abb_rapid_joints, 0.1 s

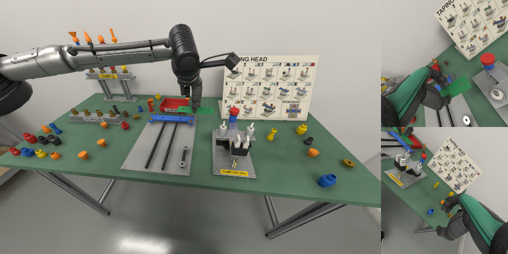R joints 92 125 -53 136 112 -71 7, 318 -378 215, -1 0 -100, 98 18 -1, 42, tips 15 18 124, 23 75 125, 7 75 125, -10 40 66, -21 39 59. L joints 119 33 -96 102 72 -78 72, 557 45 163, -1 0 -100, -100 0 1, 22, tips 14 -28 124, 24 -64 125, 7 -67 125, -10 -42 56, -22 -42 51. Torso joints 203. Base. Head 7 31. Camera 166 11 405, 75 10 -65, 12 -99 -2
T_ROB_R: MoveAbsJ [92.5,124.8,-53.0,136.0,112.0,-71.5,6.5], vmax, fine, tool0;
T_ROB_R: g_MoveTo 42.0;
T_ROB_R: Set_thumb [14.6,18.3,124.2];
T_ROB_R: Set_index [23.4,75.2,125.4];
T_ROB_R: Set_middle [6.7,75.5,124.9];
T_ROB_R: Set_ring [-9.5,39.8,66.1];
T_ROB_R: Set_little [-21.1,38.6,59.5];
T_ROB_L: MoveAbsJ [118.9,32.9,-96.1,102.2,71.7,-78.3,71.9], vmax, fine, tool0;
T_ROB_L: g_MoveTo 22.4;
T_ROB_L: Set_thumb [14.3,-28.3,124.1];
T_ROB_L: Set_index [23.5,-64.3,124.8];
T_ROB_L: Set_middle [6.6,-67.1,125.1];
T_ROB_L: Set_ring [-10.0,-42.0,56.3];
T_ROB_L: Set_little [-22.0,-41.5,51.0];
Set_torso [203.2];
Set_base [0.0,0.0,0.0];
Set_head [6.9,30.9];

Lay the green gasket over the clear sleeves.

T_ROB_R: MoveAbsJ [92.5,124.8,-53.1,136.0,112.0,-71.3,6.4], vmax, fine, tool0;
T_ROB_R: g_MoveTo 42.2;
T_ROB_R: Set_thumb [14.8,18.9,124.2];
T_ROB_R: Set_middle [6.7,75.0,124.9];
T_ROB_R: Set_little [-20.9,38.6,59.5];
T_ROB_L: MoveAbsJ [121.1,25.2,-94.2,99.6,74.2,-81.9,75.9], vmax, fine, tool0;
T_ROB_L: g_MoveTo 7.7;
T_ROB_L: Set_thumb [16.1,-37.8,121.0];
T_ROB_L: Set_index [23.1,-60.7,123.9];
T_ROB_L: Set_middle [6.3,-61.8,123.1];
T_ROB_L: Set_ring [-10.4,-41.5,56.9];
T_ROB_L: Set_little [-21.7,-41.5,50.8];
Set_base [-0.1,-0.2,0.0];
